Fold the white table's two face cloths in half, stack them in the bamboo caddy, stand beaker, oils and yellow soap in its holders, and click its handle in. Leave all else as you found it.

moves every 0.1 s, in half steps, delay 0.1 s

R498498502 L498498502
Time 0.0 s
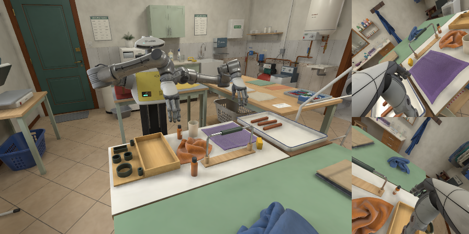C524 R495583440500600500518500402104t509490633i525612635m507613635r489613631e404545475 L595600524500600500482500598103t509510633i525388635m507387635r489387631e599590627

R498492502 L498492502
R498480502e504484500 L498478502e502480498
R496462502e502466500 L498460502e502464498
R496448502e504454500 L498448502e502452496
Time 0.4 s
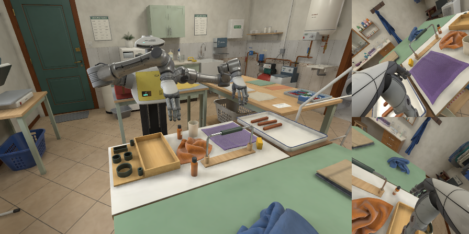C524 R495580440500600500518500402104t509490633i525612635m507613635r489613631e404543475 L595597524500600500482500598103t509510633i525388635m507387635r489387631e599588627

R496446502e504454500 L496446502e502452496
R498450502e504456500 L498450502e502452498
R498456502e504460500 L498456502e500456498
R498466502e504466498 L498466502e498462502
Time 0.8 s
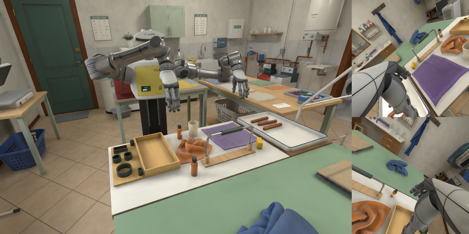C524 R495570440500600500518500402104t509490633i525612635m507613635r489613631e404533475 L595587524500600500482500598103t509510633i525388635m507387635r489387631e599579626

Re502480498 Le498476502
hold
hold
hold
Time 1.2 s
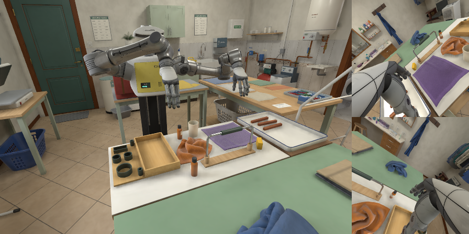C524 R495567440500600500518500402104t509490633i525612635m507613635r489613631e404529475 L595584524500600500482500598103t509510633i525388635m507387635r489387631e599574627

hold
B500501500
B502509499
B506522499
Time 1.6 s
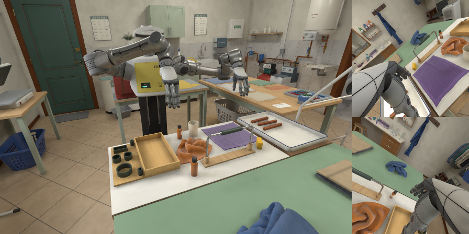C524 R495567440500600500518500402104t509490633i525612635m507613635r489613631e404529475 L595584524500600500482500598103t509510633i525388635m507387635r489387631e599574627

B509533498
B510535498
B507526498
hold
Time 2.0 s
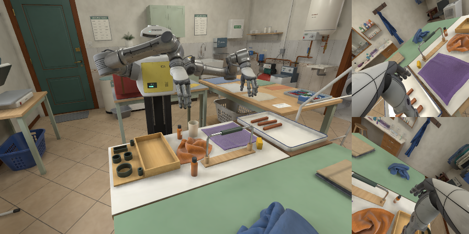C524 R509567439499600500518500402104t509490633i525612635m507613635r489613631e415529474 L609585521499600500482500598103t509510633i525388635m507387635r489387631e611574625

hold
hold
hold
hold
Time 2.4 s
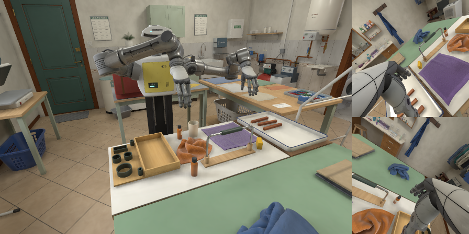C524 R506566439501600500517500401104t509490633i525612635m507613635r489613631e416528474 L607583522501600500483500598103t509510633i525388635m507387635r489387631e614573624

hold
hold
hold
hold
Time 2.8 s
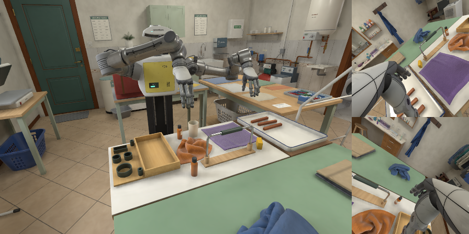C524 R509567439500600500517500402104t509490633i525612635m507613635r489613631e418528474 L610584522500600500482500598103t509510633i525388635m507387635r489387631e613574625

hold
hold
R502500504
R505504512504500496500
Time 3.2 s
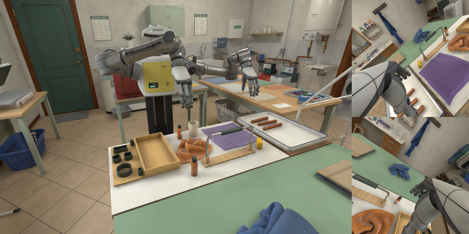C524 R508567439500600500517500402104t509490633i525612635m507613635r489613631e417529474 L609584521500600500482500598103t509510633i525388635m507387635r489387631e613574625

R517514525511498491500
R532524540517498483500e508516498
R547530557525498477500e516522497
R558534575534500472500e516530497
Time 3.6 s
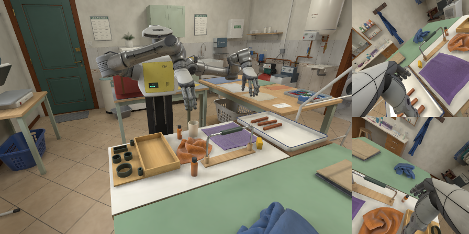C524 R514571445508599509519508402104t509490633i525612635m507613635r489613631e418531474 L609584521500600500482500598103t509510633i525388635m507387635r489387631e613574625

R567536592544502468500e518540497
R574534608552504465500e524550497
R579524625562508461500e526560497
R580510637574514458500e526566501
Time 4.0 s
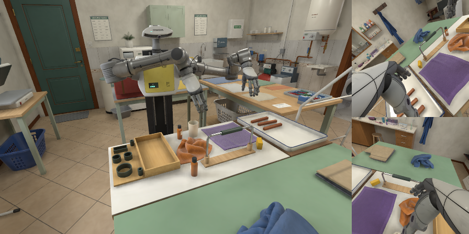C524 R530578466530587539522534409104t509490633i525612635m507613635r489613631e422538473 L609584521500600500482500598103t509510633i525388635m507387635r489387631e613574625

R580492643586518459500e526568503 Le502498498
R578474643600524464500e530574506
R575450634612530468500e532582510
R571432620628536475500e533588514
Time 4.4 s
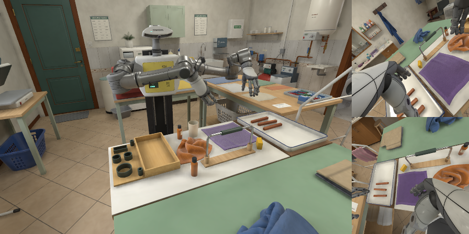C524 R548573496557537574525577442104t509490633i525612635m507613635r489613631e427551474 L609584522500600500482500598103t509510633i525388635m507387635r489387631e613573625

R567418598641540484500e533596520
R560416565650542496500e533598526
R550424535654540509500e530594530
R543442512655536519500
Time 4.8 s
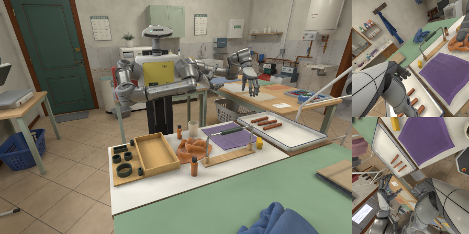C524 R563554513578464551526593526104t509490633i525612635m507613635r489613631e433568477 L609584521500600500482500598103t509510633i525388635m507387635r489387631e614573625

R536462496659530527500
R533480484666522531500
R536498470672516538500
R542516460658514541500
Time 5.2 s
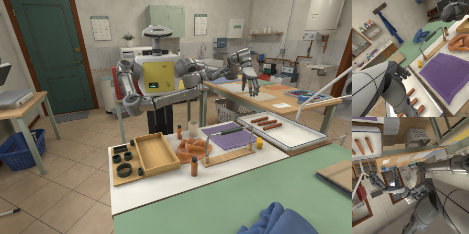C524 R572547508591462483526520594104t509490633i525612635m506613635r489613631e439585484 L609584522500600500482500598103t509510633i525388635m507387635r489387631e614573625

R545526454624514541500
R545532450588516539500e524466495
R541538454564516542500e525448487
R534550464553514547500e523438485
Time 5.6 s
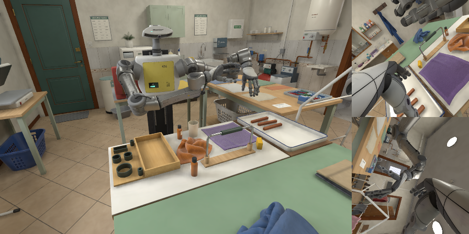C524 R582555497592514462540454579104t509490633i525612635m507613635r489613631e444586487 L609584521500600500482500598103t509510633i525388635m507387635r489387631e614573625

R526558471547514551500e523436487
R515562483543514551500e523434489
R504568494539514552500e521434491
R494568500535512552500e520434493
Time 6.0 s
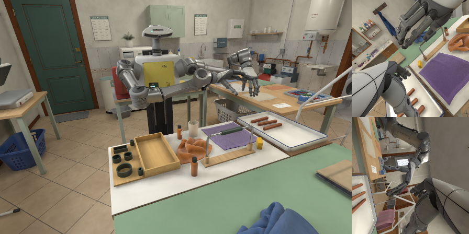C524 R587570492576556466564449558104t509490633i525612635m506613635r489613631e448574484 L609584522500600500482500598103t509510633i525388635m507387635r489387631e614573625

R485564509533510552500e520438497
R477558517531508550500e518440499
R469552524527506548500
R464544526524504543500
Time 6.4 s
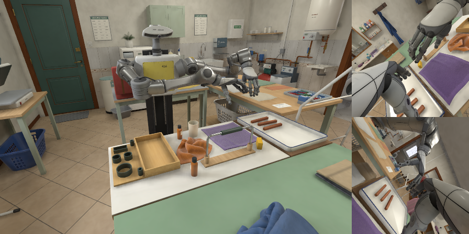C524 R583585495548585479583463542104t509490633i525612635m507613635r489613631e451562483 L609584522500600500482500598103t509510633i525388635m507387635r489387631e613573625

R462538528522504541500
R460530528520504537500e516454503
R462524526516502533500e516460505
R465516524514502529500e514466505
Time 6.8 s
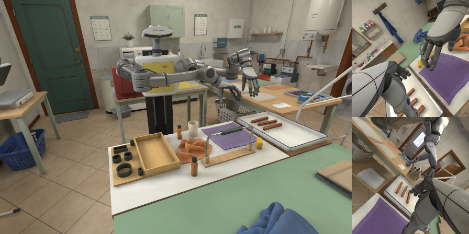C524 R574594501522597492592482535104t509490633i525612635m507613635r489613631e453553483 L609584522500600500482500598103t509510633i525388635m507387635r489387631e614573625

R469510522511500525500e512472507
R473512519509500519500e510484507
R481504513507500512500e508488504
R487502509504500508500
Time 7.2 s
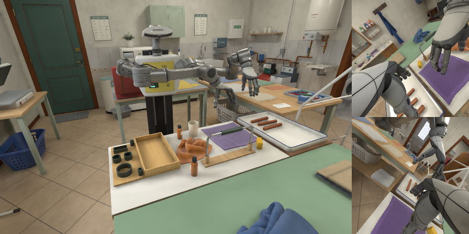C524 R568597505506600500594494534104t509490633i525612635m507613635r489613631e455547483 L609584522500600500482500598103t509510633i525388635m507387635r489387631e614573625

R494498506502500504500
hold
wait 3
R496496502
hold
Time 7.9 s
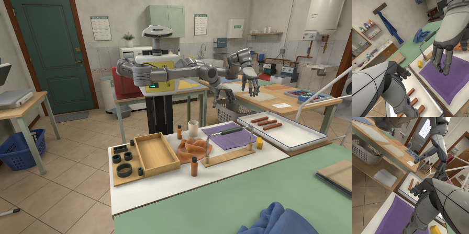C524 R567597506503600501594497534104t509490633i525612635m506613635r489613631e455546483 L609584522500600500482500598103t509510633i525388635m507387635r489387631e614573625

R496496504
hold
hold
R498504500t500501500i500499500m500499500r500499500 L493498490500508500500t500499500i500501500m500501500r500501500
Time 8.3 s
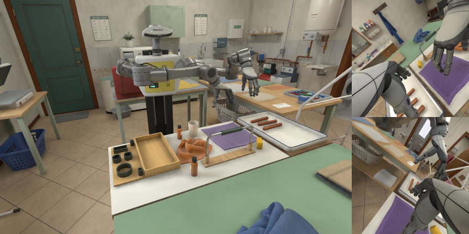C524 R567597506503600501594496534104t509490633i525612635m506613635r489613631e455546483 L609584522500600500482500598103t509510633i525388635m507387635r489387631e614573625

R498508500t501504501i500496501m500496500r500496500 L485500477500518500500t501496501i500504501m500504500r500504500
R496514502t501507500i500493500m500492500r500492500 L478502463498526500500t501493501i500507501m500508500r500508500
R496518502t501509500i500491500m500490500r500490500 L477502455498532500500t501491500i500509500m500510500r500510500
R498520502t502510500i500490500m500489500r500490500 L475502451498536500500t502490500i500510500m500511500r500510500
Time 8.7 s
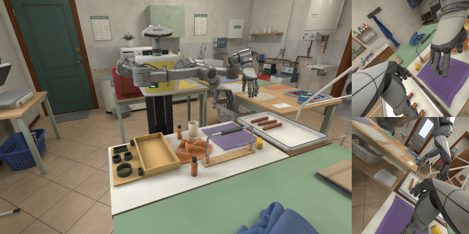C524 R567598506503600501594496534098t509494634i525608636m506609635r489609631e455547483 L607584517500600500494500600098t509506634i525392636m506392635r489391631e615571621

R498520502t502510500i500490500m500489500r500490500 L473502448498538500500t502490500i500510499m500511500r500510500
R498522502t502510500i500490500m500489500r500489500 L473502446498538502500t502490500i500510500m500511500r500511500
R496520502t502511500i500489500m500489500r500489500 L473502446498538502500t502490500i500510500m500511500r500511500
R498520502t502511500i500489500m500489500r500489500 L473502448498538502500t502490500i500510500m500511500r500511500
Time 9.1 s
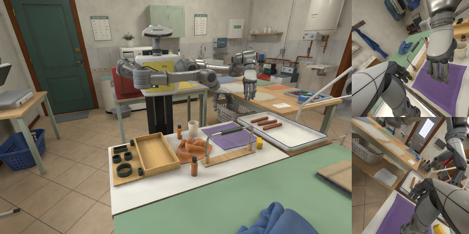C524 R567603506503600501594497534072t511507634i525595636m506595635r489596631e455550483 L602585506500600500520500598072t511493634i525405635m506406635r489404631e618565612

R498520502t502511500i500489500m500489500r500489500 L473502448498536500500t502490500i500511500m500511500r500511500
R498520502t502510500i500490500m500494500r500490500 L473502448496536500500t502490500i500511500m500506500r500510500
R496520502t500502500i500495500m500495500r500495500 L473502448496536502500t501492500i500505500m500505500r500505500
R496520502t500502500i500497500m500496500r500497500 L473502448498538502500t500498500i500504500m500504500r500503500
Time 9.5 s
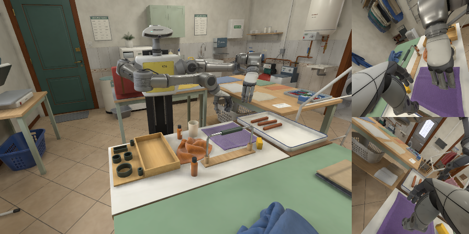C524 R567608506503600501594496534045t514520634i525581636m506582635r489582631e455553484 L597586495499600500545500589046t513481634i525419636m506419635r489418631e620559600

R498520504t500502500 L473502448498538502500t500502500i500501500m500501500
R498520502t500503500i500497500m500499500 L473502448498538500500t500496499i500505499m500502499
R498518502t501511498i500493498m500498499 L473502448498536500500t500499500i500501500m500501500
R496518502t500501500i500500499m500499500 L475504451498536500500t500498500i500501500m500501500
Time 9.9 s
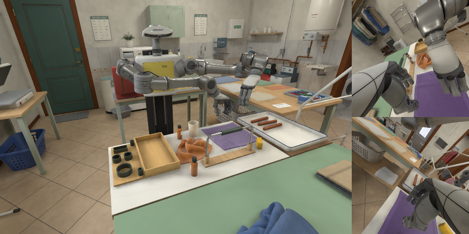C524 R567612506503600501594497534039t514523634i525578636m506578635r489579631e455556484 L592587484498600499568502573040t514478634i525423635m506421635r489421631e620563583

R496516502i500502500m500500501e504504502 L475508454498536502500t500493499i500503500m500502500
R498516502m500501500e508506504 L476512459498538500500t500499500i500499500m501500500
R498516502 L480516461498536500500m500500501
R498518502 L480524465498534500500m500499500
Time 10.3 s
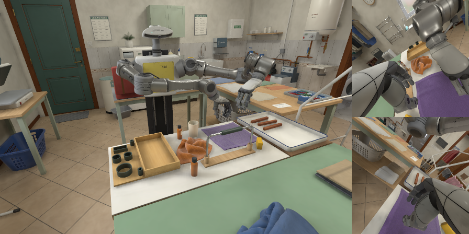C524 R567616506503600501594497534037t514524634i525577635m506578636r489579631e455557484 L587590473497600499585503553032t515473633i525425635m507423635r489421631e616569566

R496524502 L480538467498530500500
R498532502 L482562469498518500500
R498538502 L485588473
R498536504 L491604483
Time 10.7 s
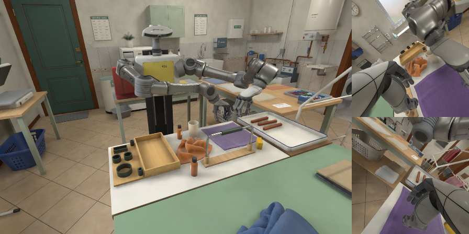C524 R567622505503600502594496534038t514524634i525577635m506578635r489579631e455561485 L583598466497600499594504534037t514476634i525423635m507422635r489421631e611574555

R498532502 L494606496
R498526502 L498602502
R498522502 L498596504
R496520502 L498576502
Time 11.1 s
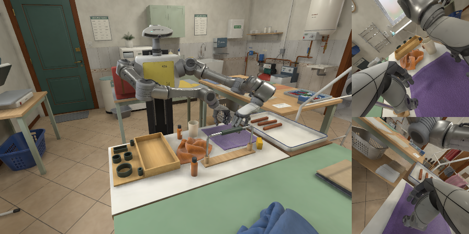C524 R567629505503600501594496534038t514524634i525577635m506578635r489579631e456565486 L582620463496600499594504534037t514476634i525423635m507422635r489421631e608585555

R496518502 L498554502
R498520502 L498538502
R498522502 L498530502
R498516502 L498514502
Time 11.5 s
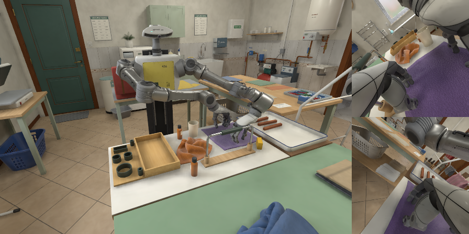C524 R567634505503600501594497534038t514524634i525577635m506578635r489579631e456568486 L582634463496600499594504534037t514476634i525423635m507422635r489421631e606591556

L498504502
Lt500501500
Rt500500501m500500501 Lt500501501
Rt500501501m500499501r500498500 Lt500500501i500501500m500501501r500502500
Rt501504500i500496500m500496500r500495500 Lt500497501i500505500m500504500r500505500
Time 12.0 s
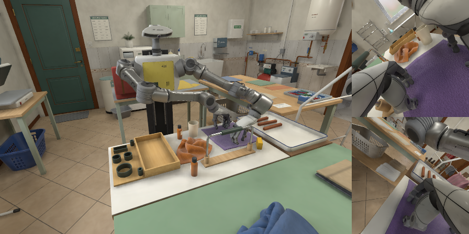C524 R567635506503600501594497534038t514524634i525577635m506578635r489579631e456569487 L582635463497600498594503534037t514475634i525423635m507422635r489421631e605591556

Rt501505500m500495500r500495500 Lt501496500m500505500
Ri500496500m500495500r500495500 Lt501495500i500505500m500505500r500505500
Rt501505500i500496500m500495500r500495500 Lt501495500i500505500m500505500r500505500
Rt501505500i500496500m500495500r500495500 Li500505500m500505500r500505500
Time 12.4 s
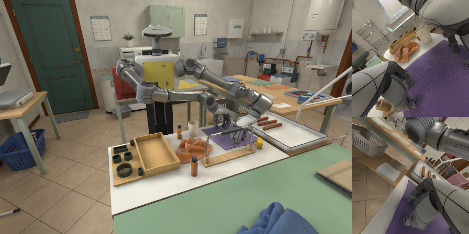C524 R567635506503600501594497534032t514525634i525574635m506573635r489573631e456569487 L583635463497600498594503534031t515474634i525427635m507427635r489426631e605591556

Rt501505500i500496500m500495500r500495500 Lt500499500i500505500m500505500r500505500
Rt501506500i500496500m500495500r500495500 Li500505500m500505500r500505500
Rt501506500i500496500m500495500r500495500 Li500506500m500505500r500505500
Rt501507500i500496500m500495500r500495500 Li500506500m500505500r500505500
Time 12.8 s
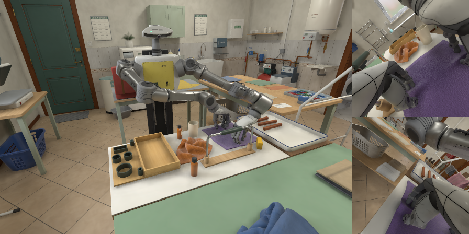C524 R567635505503600501594497534025t515527635i525569635m506568636r489567631e456569487 L583635463498600498594503534024t515473634i525433636m507432635r489433631e605591556

Rt501507500i500495500m500494500r500495500 Li500506500m500505500r500505500
Rt501508499i500495500m500494499r500495500 Li500506500m500505500r500505500
Rt501508499i500495500m500494499r500495500 Li500507500m500505500r500505500
Rt501508499i500495500m500495500r500495500 Li500507500m500505500r500505500
